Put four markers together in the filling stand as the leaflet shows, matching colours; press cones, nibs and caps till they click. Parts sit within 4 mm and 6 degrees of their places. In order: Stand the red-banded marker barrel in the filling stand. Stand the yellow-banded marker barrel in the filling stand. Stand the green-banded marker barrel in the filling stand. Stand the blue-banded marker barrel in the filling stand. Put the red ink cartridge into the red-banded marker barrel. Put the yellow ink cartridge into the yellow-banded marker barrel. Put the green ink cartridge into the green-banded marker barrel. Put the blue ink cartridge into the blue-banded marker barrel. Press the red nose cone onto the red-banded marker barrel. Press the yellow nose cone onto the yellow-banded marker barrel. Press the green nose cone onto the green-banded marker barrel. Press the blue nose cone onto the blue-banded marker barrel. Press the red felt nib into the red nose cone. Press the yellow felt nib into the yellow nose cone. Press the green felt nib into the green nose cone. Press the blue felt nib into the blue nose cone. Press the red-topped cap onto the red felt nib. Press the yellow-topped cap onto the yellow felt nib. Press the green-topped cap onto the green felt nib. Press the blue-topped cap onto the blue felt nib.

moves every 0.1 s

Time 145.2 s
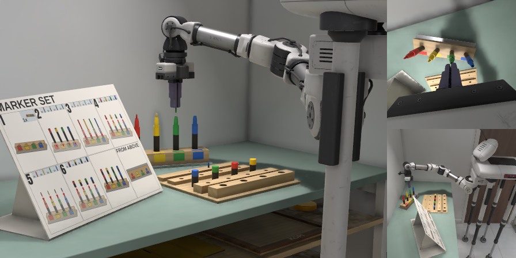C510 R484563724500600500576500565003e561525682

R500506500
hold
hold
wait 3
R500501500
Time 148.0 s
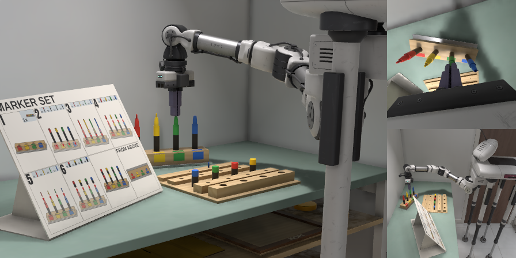C510 R484568724500600499576501565003e563528683

R500500500500500500500
hold
hold
R500500500
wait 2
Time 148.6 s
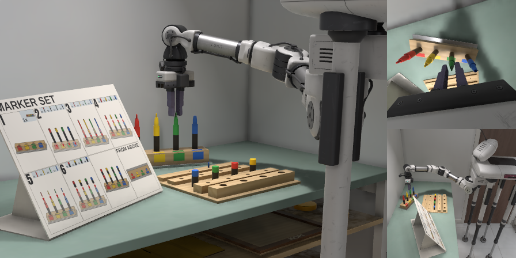C510 R484568724500600500576500565018e563528684

R500489500
R501478498
R506477491
R513486483
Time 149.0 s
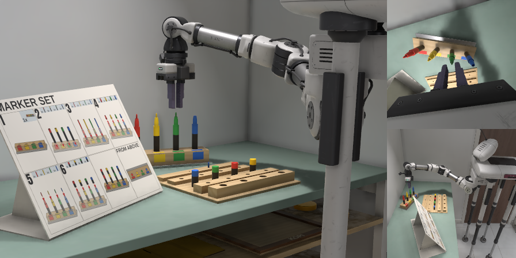C510 R485562722500600500576501565018e563525683

R522502474
R527516465
R529527463
R528532464
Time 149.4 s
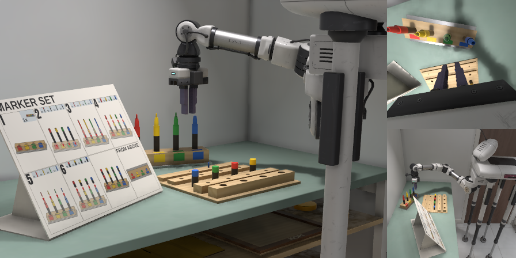C510 R495567709500600500576500565018e580526684

R527536465
R525539467
R520541473
R515540480
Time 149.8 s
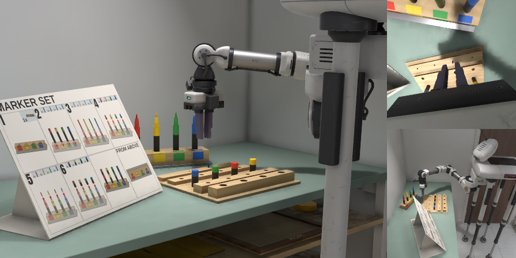C510 R506583695500600500576500565018e595534683

R508531489
R503520496
R500511499
R499506500
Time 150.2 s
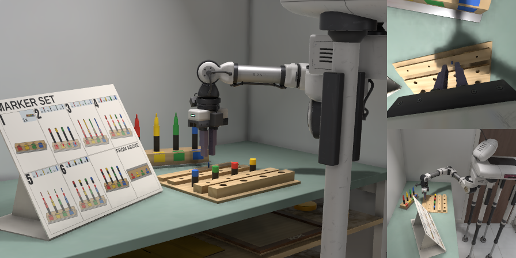C510 R508593693500600499576501565018e598539683

hold
R500501500
hold
hold
hold
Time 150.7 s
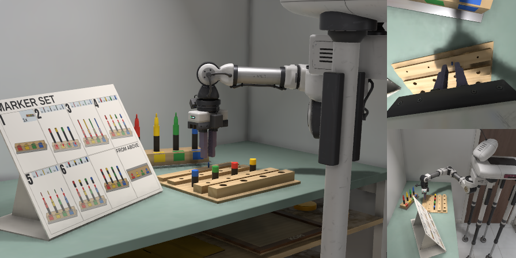C510 R508594692500600499576501565018e598539683

R500506500
R501513500
R501514500
R500510500
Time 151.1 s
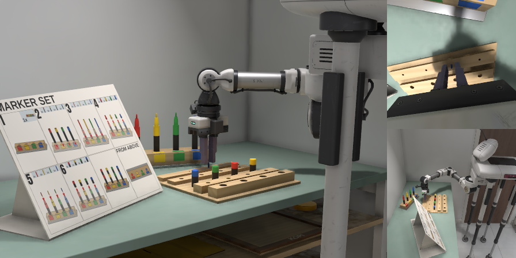C510 R508598693500600499576501565018e598541683

R500506500
R500504500501500500482
R500503500
R500501500500500500500
